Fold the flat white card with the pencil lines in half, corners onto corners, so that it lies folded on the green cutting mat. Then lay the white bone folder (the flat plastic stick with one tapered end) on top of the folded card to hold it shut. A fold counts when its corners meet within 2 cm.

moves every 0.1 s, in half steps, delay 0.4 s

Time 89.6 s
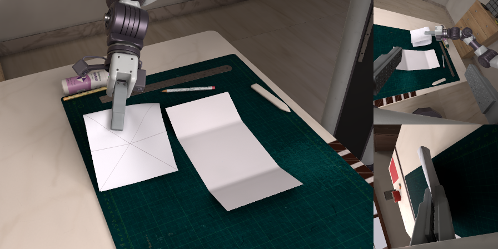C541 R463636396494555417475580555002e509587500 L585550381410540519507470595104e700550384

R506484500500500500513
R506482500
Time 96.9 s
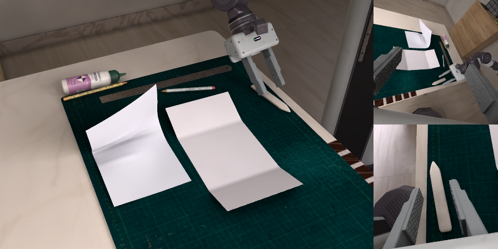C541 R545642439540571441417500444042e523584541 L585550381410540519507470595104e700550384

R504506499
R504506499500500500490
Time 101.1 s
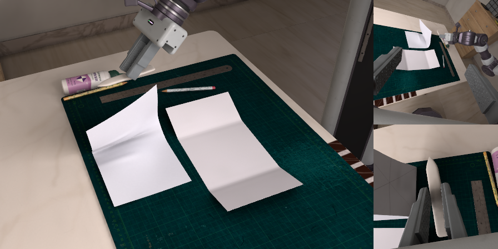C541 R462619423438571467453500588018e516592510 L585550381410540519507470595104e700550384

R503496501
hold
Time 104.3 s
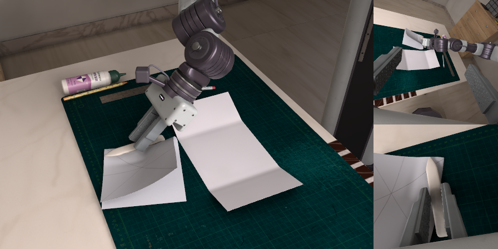C541 R469642401436571470458500591018e503579491 L585550381410540519507470595104e700550384

R518448504501530502500
R511460502501522502500
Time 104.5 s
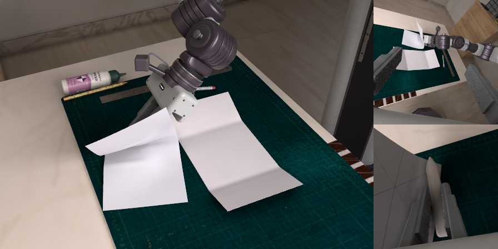C541 R470637401434571475464500593018e504580491 L584550381410540519507470595104e700550384

R508476504500512500500
hold
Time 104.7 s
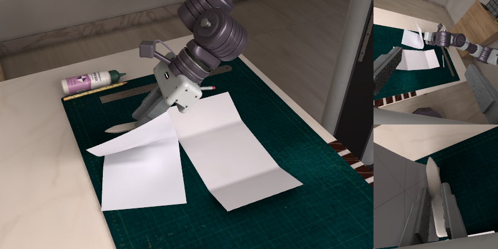C541 R472630402432571483476500597018e508584488 L585550381410540519507470595104e700550384

hold
hold
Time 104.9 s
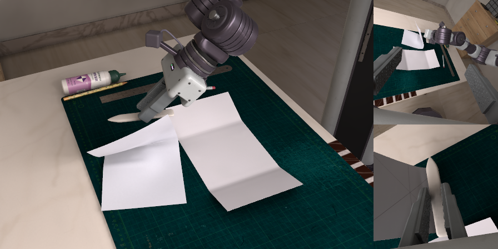C541 R474624402430571491487500599018e511586482 L585550381410540519507470595104e700550384

hold
hold
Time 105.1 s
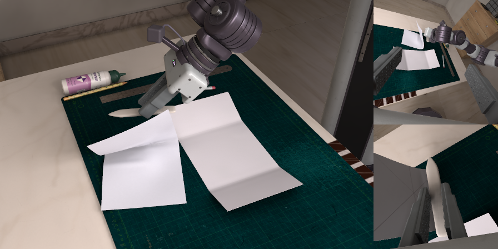C541 R474623402430571493489500599018e511586482 L585550381410540519507470595104e700550384

R500498500
hold
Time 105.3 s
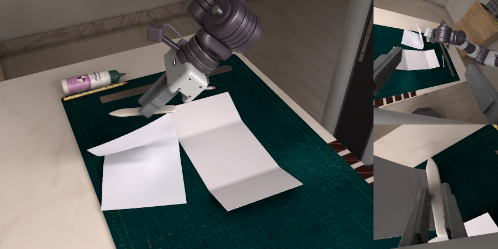C541 R474623402430571493489500599018e511586482 L585550381410540519507470595104e700550384

hold
hold
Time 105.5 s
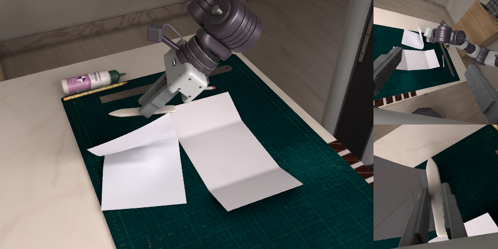C541 R474623402430571493489500599018e511586482 L585550381410540519507470595104e700550384

hold
R506482481
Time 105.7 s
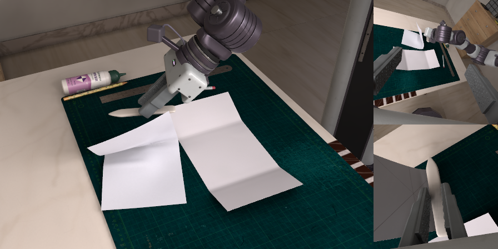C541 R474623402430571493489500599018e511586481 L585550381410540519507470595104e700550384

R510468458
R515472437
R515494431
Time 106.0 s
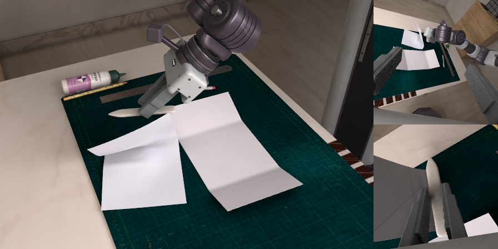C541 R474623402430571492489500599018e511586481 L585550381410540519507470595104e700550384

R511524449500498500500
R504550482
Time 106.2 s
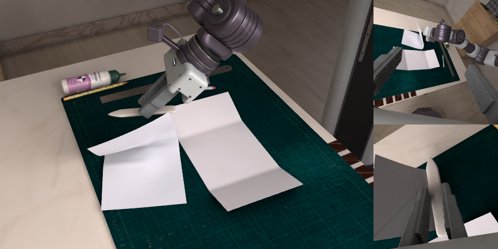C541 R475620398430571492489500599018e512586477 L585550381410540519507470595104e700550384

R502560516
R497556537
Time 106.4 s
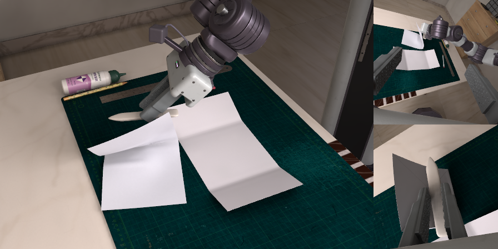C541 R476619390430571493490500599018e513584469 L585550381410540519507470595104e700550384

R498552541
R497548533
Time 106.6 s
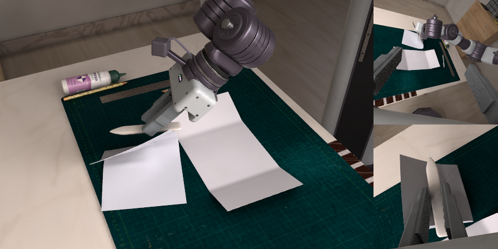C541 R477625387430571493489499599018e513583467 L585550381410540519507470595104e700550384

R499546522
R500544511
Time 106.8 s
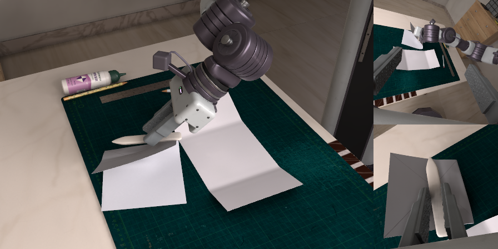C541 R477631391430571492489500599018e512583470 L585550381410540519507470595104e700550384

R501534504
R501524502
